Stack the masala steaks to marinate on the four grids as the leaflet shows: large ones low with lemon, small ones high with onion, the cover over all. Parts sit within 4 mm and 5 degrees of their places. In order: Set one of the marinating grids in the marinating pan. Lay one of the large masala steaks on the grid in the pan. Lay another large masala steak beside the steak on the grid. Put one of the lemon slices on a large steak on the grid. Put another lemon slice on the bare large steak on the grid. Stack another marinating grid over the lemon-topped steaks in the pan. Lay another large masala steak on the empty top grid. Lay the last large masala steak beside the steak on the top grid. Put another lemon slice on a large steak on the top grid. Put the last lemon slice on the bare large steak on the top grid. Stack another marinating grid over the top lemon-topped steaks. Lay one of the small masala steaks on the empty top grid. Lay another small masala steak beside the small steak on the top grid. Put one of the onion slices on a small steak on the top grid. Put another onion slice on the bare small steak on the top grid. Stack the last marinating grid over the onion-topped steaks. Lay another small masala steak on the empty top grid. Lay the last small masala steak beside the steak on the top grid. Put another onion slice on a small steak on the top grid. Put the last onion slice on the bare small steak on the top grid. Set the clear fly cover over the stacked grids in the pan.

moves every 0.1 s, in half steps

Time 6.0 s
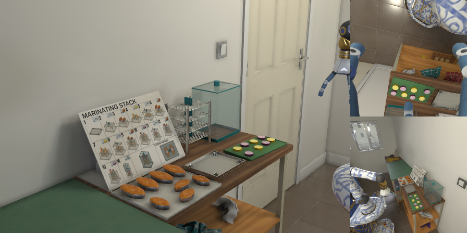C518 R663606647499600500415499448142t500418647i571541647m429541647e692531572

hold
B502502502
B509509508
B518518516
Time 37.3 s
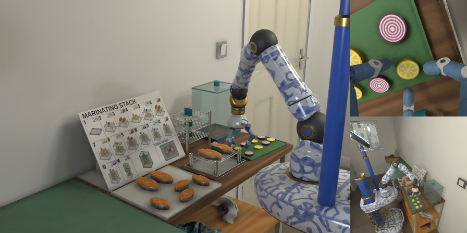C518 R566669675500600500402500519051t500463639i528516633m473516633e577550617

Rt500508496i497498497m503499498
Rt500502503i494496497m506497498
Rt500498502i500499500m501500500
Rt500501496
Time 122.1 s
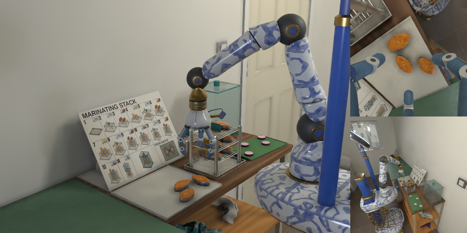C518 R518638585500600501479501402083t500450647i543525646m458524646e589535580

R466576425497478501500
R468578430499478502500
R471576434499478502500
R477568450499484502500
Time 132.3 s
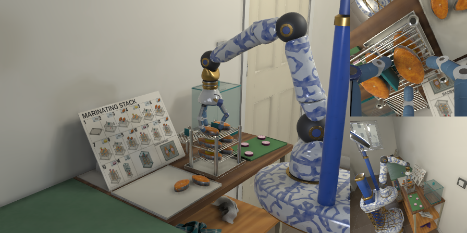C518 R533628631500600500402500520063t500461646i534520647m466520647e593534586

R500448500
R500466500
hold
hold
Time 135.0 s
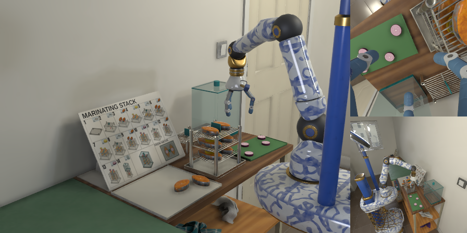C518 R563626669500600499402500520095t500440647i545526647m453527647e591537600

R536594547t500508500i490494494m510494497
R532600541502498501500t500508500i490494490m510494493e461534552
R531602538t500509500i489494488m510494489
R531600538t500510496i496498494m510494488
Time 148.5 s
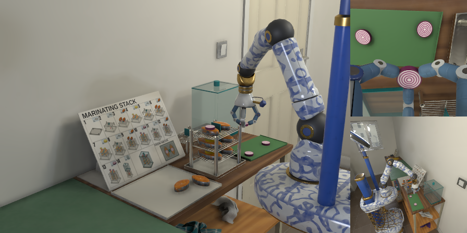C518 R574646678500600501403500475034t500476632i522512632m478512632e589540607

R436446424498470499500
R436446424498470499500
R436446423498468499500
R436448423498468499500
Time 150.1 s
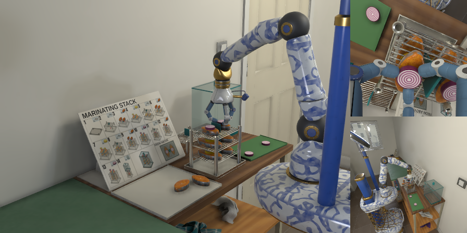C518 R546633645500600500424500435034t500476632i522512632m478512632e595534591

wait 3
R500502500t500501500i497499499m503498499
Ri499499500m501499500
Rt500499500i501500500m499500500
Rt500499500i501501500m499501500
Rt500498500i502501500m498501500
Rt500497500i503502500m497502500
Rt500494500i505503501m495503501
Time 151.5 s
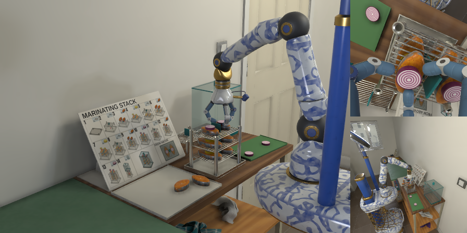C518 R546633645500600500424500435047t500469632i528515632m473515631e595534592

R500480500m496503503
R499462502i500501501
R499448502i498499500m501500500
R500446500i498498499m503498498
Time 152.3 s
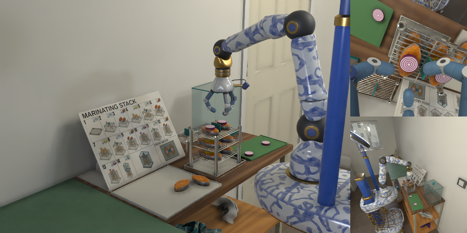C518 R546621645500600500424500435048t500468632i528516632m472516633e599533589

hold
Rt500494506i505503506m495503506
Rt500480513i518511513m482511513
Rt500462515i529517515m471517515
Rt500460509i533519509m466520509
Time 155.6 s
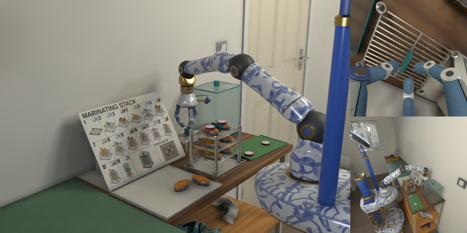C518 R513649693499600500435500424024t500475646i515509645m485509645e561573628

R500512500t500507499i497498499m503498499
R502524501t500506499i497499499m503499499
R502530501499500497500t500501500i503502501m497502501
R502530501t500499501
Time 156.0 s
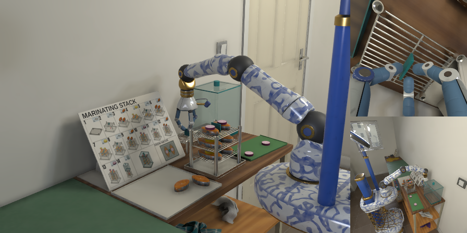C518 R513653693500600500435500424018t500481645i514508645m486508645e560575629

R500526500
R501520498
R501512498
R500504500
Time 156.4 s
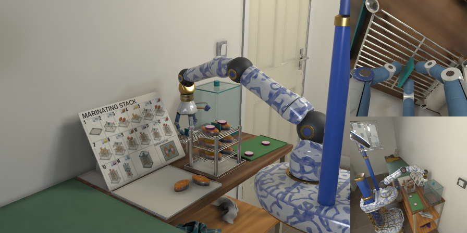C518 R513658693500600500435500424026t500479647i518511647m482510646e560576630

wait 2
Rt500505500i496497500m504498500
hold
Rt500505500i496497500m504498500
Rt500505500i495498500m504497500
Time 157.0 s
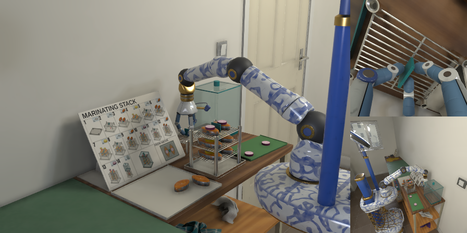C518 R513658693500600500435500424018t500484647i515508647m485509647e560576630

Rt500505500i495498500m504497500
Rt500505500i495498500m504497500
Rt500499500i495497500m505498500
Ri495497500m505497500
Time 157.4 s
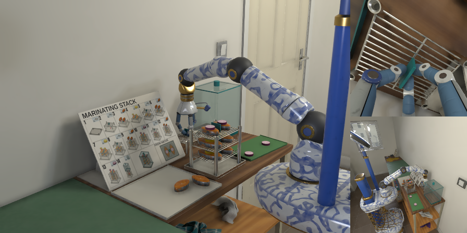C518 R513658693500600500435500424009t500487647i510506647m489506647e560576630

Ri495496500m500500499
Ri495496499
Rt500510496i490494493m510494494
Rt500518491i482489485m520488487
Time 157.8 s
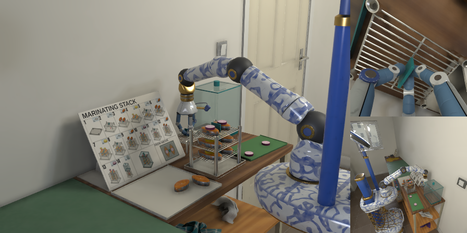C518 R513658693500600500435500424005t500486647i505504647m491505646e560576630

Rt500523487i476486479m526485481
Ri477486480
R500490500t500520488
R500474500
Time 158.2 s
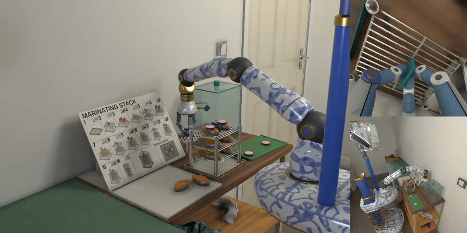C518 R513658693501600500435500424000t500488646i505503645m494504645e560576629

R505450498
R511426494e510468483
R518410489
R528402482
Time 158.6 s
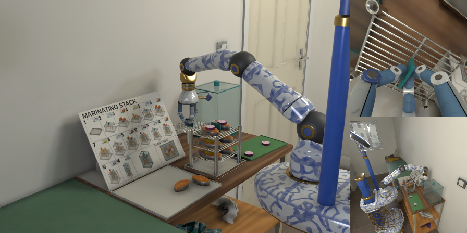C518 R515643692500600500434500424000t500488646i505503645m494504645e562570626

R538402475
R543400469
R541406457
R541414444
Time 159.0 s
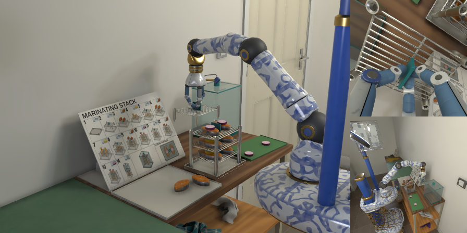C518 R523623685500600500434500425000t500488646i505503645m494504645e570556619

R539426430
R536438416
R533454405
R527466398
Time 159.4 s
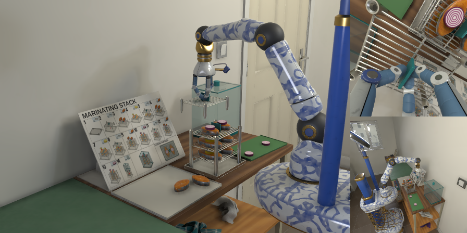C518 R530611671499600500434500425000t500488646i505503645m494504645e581542604

R524472394
R525476393
R523488396
R523508403
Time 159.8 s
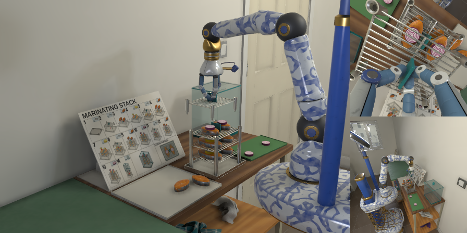C518 R536606646499600500434500425000t500488646i505503645m494504645e595534591

R516526426
R508540459
R503536488
R501520498
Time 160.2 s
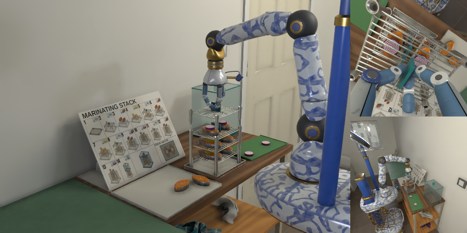C518 R538613636500600500434500425000t500488646i505503645m494504645e600533587

hold
hold
hold
R502510501502502496500
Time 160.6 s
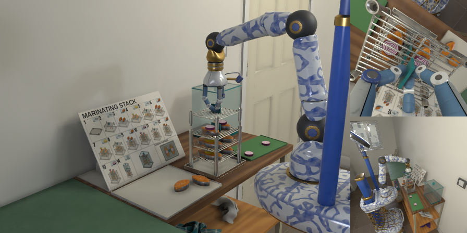C518 R538614636500600500434500425000t500488646i505503645m494504645e600533587

R502520501504502495500
R499522502
R500516500
R502514501
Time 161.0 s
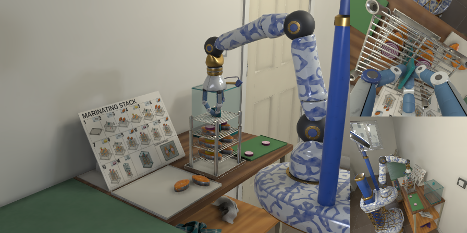C518 R538618636502600501434503425000t500488646i505503645m494504645e598533588

R502512501
R502510501
R502508501
hold
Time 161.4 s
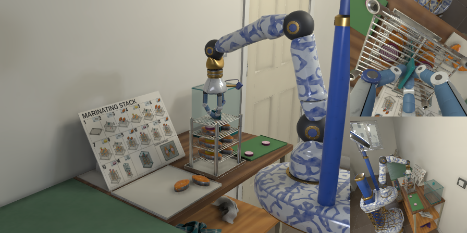C518 R538620636502600501434502425000t500488646i504503645m494504645e598533588

R500500500
R500500500
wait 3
Rt500510494i488492491m512493492
R500498500t500499500i499500500m501500500
R500496500i501500500m499500500
R500492500t500499500i501501500m499501500
R500472500t500499499i501501499m499501499
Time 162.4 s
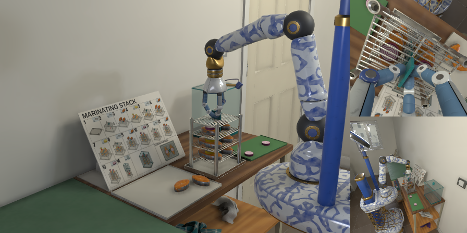C518 R538620636502600501434502425005t500486647i507505646m492505646e598533588

R495452496500502500500t500498499i502501499m498501499
R482446472500508500500t500491500i510505500m492504501
R465454447500512500500t500485500i515508500m486507501
R452490427500514500500t500482501i519510501m482510502
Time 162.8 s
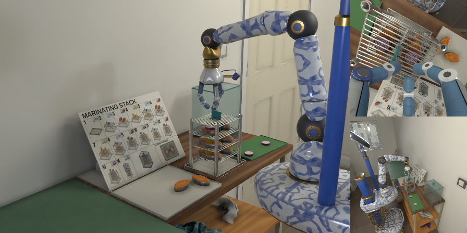C518 R533609629502600502429502430026t500475646i516510646m484510646e600533586

R447526419500516500500t500482500i519510501m481510501
R446548416500516500500i515508501m485508501
R448554417499514502500t500495500i509505500m491505500
R449558415499514502500
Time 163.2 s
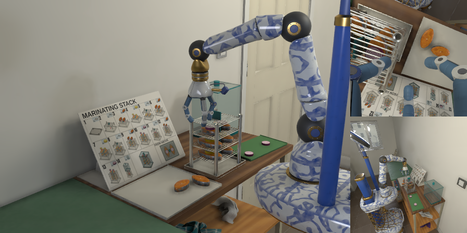C518 R522619611502600501422503438061t500461646i533519647m467519647e595534584

R446558416499516502500
R448560421498516504500e451514482
R451566425498514504500
R458576433499514502500
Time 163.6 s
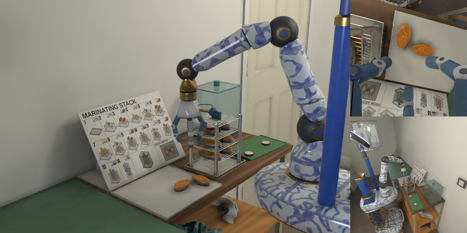C518 R512631596502600501416502446062t500461647i534519646m466519647e584537581

R466590445499516502500
R477598463498516504500
R487600476498514504500
R494588489498510504500
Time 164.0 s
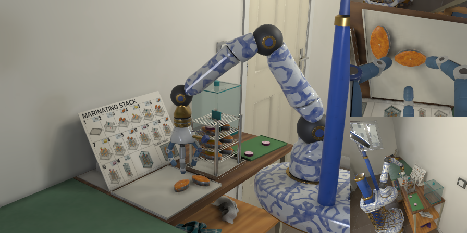C518 R506653587501600500410501457062t500461647i534519646m466519647e572543579

R499572497499506502500
R501538503
hold
hold
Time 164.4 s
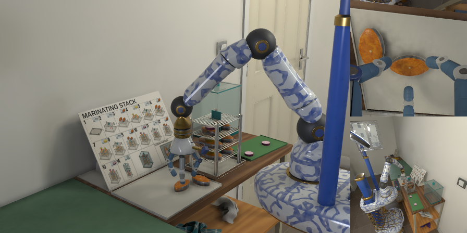C518 R506660587501600500409501458062t500461647i534519646m466519647e567546579

R500500500
R500504500
R500518500499502502500
R499532497
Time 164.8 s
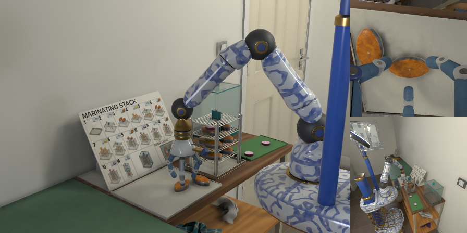C518 R506663587500600500409500459062t500461647i534519646m466519647e566546579

R499536497
R500530500500502500500
R502516501
R500506500
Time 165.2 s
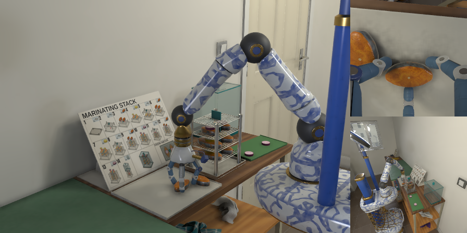C518 R506668587500600500408500460062t500461647i534519646m466519647e563549579

hold
R500500500
Rt500503500i498499500m502499500
Rt500505500i496498500m504498500
hold
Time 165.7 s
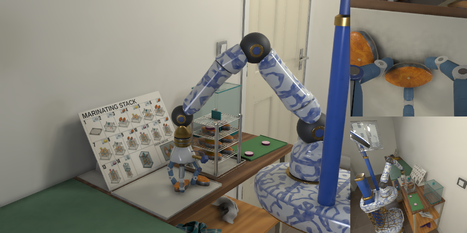C518 R505668587500600500408500460056t500465646i532518646m468518647e563549579

Rt500505500i496498500m504498500
Rt500505500i496498500m504498500
Rt500505500i496498500m504497500
Rt500499500i496498500m500499500
Rt500501499i499499499m502499499
Rt500505498i495497498m507496498
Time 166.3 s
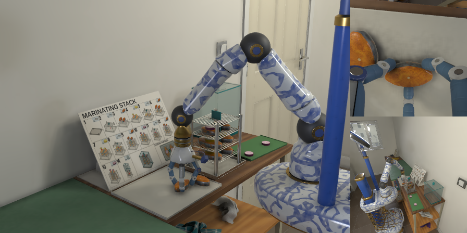C518 R505668587500600500408500460050t500468647i528516647m470517647e563549579

Rt500508498i492495497m510494497
R502496501
R501480503
R504460506500504500500i493499498m509494497
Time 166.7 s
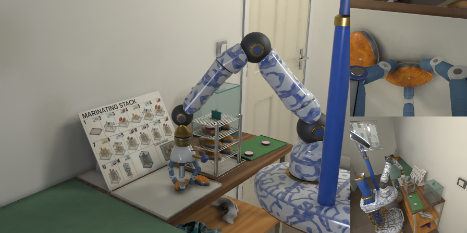C518 R506667587500600500408500460045t500471646i526513646m471517647e564548579

R509442513500516500500
R515430520500528500500
R519426526500536500500
R520426529500538500500
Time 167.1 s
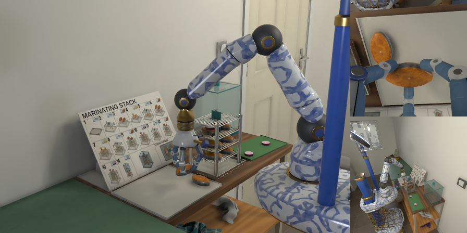C518 R508655590499600500404499473045t500471646i526514646m471517647e573542580

R519428531501536498500
R519428531501536498500
R519428531501536498500i493500498
R518428528500536500500
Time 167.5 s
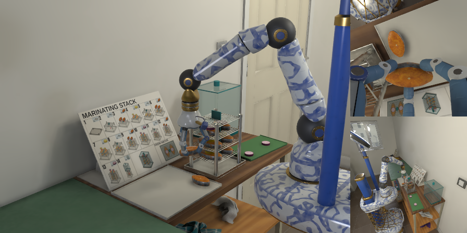C518 R513638597499600500400499504045t500471646i526514645m471517647e583537580

R519428531500538500500
R523430532501538498500
R525434538501536498500
R527440541501536498500
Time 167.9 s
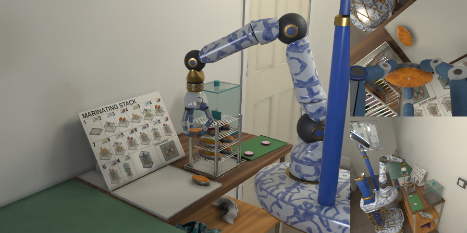C518 R518623604499600500405499530045t500471646i525515645m471517647e591534581

R530444549500538500500
R533450553500538500500
R539458555501536498500
R539464560501536498500
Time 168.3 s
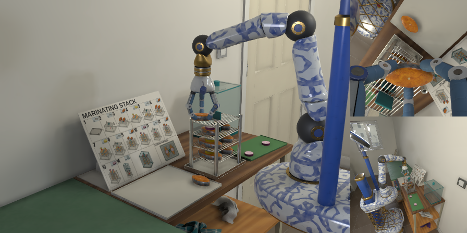C518 R525612614499600500417499556045t500471646i525515645m471517647e598533583

R540472562500536500500i494500499
R542476563500536500500
R543480564501536498500
R543484564501536498500
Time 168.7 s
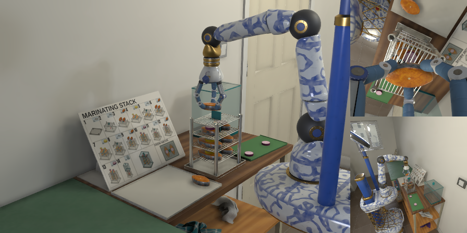C518 R534607628499600500435500576045t500471646i525515646m471517647e602532584

R543494566500536500500
R542506563500536500500
R535528553501536498500
R526548540503534499500
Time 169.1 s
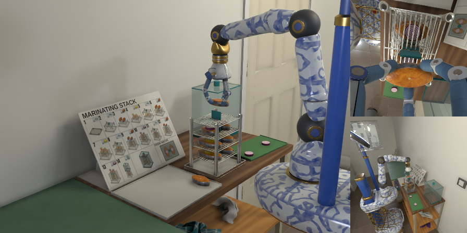C518 R543609641499600499457500590045t500471646i525515646m471517647e602532586

R516554523503524499500
R507548508500512500500
R502526501500504500500
R500508500
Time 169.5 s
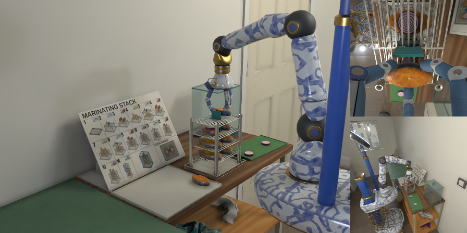C518 R545618644499600499468500595045t500471646i525515646m471517647e599533588

hold
hold
R499502497500498500500
R498506495500496500500
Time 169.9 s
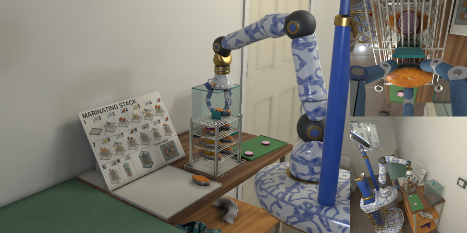C518 R545619643499600500467500595045t500471646i525515646m471517647e599533588

R499508497
R500510500
hold
hold
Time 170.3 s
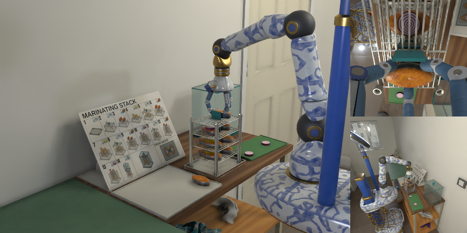C518 R545620643499600500466500594045t500471646i525515646m471517647e599533588

hold
Rt500502499i497500499m505497498
Rt500499500i499500500m501500500
Ri501501500m499500500
Rt500498500i502501500m499501500
Rt500498500i502502500m499501500
Rt500497500i503502500m498501500
Rt500493500i506503500m495503499
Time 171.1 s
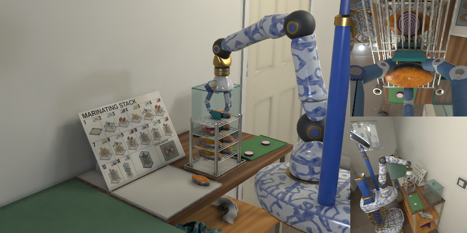C518 R545620643499600500467500594052t500468646i528517646m468519647e599533588

Rm496502500
Rm498501500
Rt500498500m501499500
R500488500i501501501
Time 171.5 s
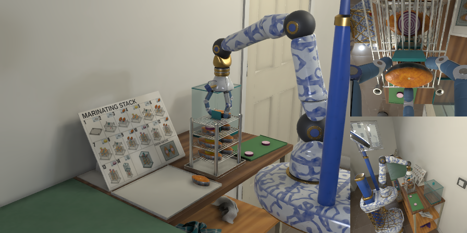C518 R545620643499600500467500594061t500462646i533519646m465520647e599533588

R499464497
R493442486500492500500
R485430467500480500500
R473444444500472500500
